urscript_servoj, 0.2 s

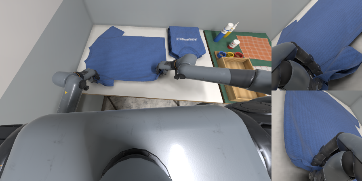R joints 30 81 -68 122 57 -23 7, 464 -207 37, 2 2 -100, 62 79 3, 1, tips 17 39 123, 24 57 124, 6 58 124, -13 54 121. L joints -22 28 -7 133 28 -66 -5, 419 256 64, 2 -2 -100, -92 39 -3, 0, tips 16 -44 121, 25 -58 124, 6 -58 123, -13 -54 121. Torso joints 701. Base. Head -3 69. Camera 106 -3 629, 36 -2 -93, -6 -100 0
servoj([0.5232, 1.4060, -1.1803, 2.1341, 0.9895, -0.4101, 0.1145]) # right
rq_move(251) # right
set_thumb([0.017, 0.039, 0.123]) # right
set_index([0.024, 0.057, 0.124]) # right
set_middle([0.006, 0.058, 0.124]) # right
set_ring([-0.013, 0.054, 0.121]) # right
servoj([-0.3926, 0.4844, -0.1238, 2.3298, 0.4883, -1.1580, -0.0815]) # left
rq_move(255) # left
set_thumb([0.016, -0.044, 0.121]) # left
set_index([0.025, -0.058, 0.124]) # left
set_middle([0.006, -0.058, 0.123]) # left
set_ring([-0.013, -0.054, 0.121]) # left
set_torso([0.701])
set_base([0.000, 0.000, 0.0000])
set_head([-0.0572, 1.1990])

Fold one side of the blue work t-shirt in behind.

servoj([0.4853, 1.4165, -1.1659, 2.1632, 0.9287, -0.4131, 0.1564]) # right
rq_move(255) # right
set_thumb([0.022, 0.071, 0.105]) # right
set_index([0.022, 0.037, 0.115]) # right
set_middle([0.006, 0.048, 0.120]) # right
set_ring([-0.013, 0.053, 0.121]) # right
servoj([-0.4303, 0.4879, -0.1154, 2.3506, 0.4934, -1.1486, -0.0910]) # left
set_thumb([0.021, -0.071, 0.107]) # left
set_index([0.023, -0.040, 0.116]) # left
set_middle([0.006, -0.049, 0.119]) # left
set_ring([-0.013, -0.055, 0.121]) # left
set_base([0.000, 0.000, -0.0002])
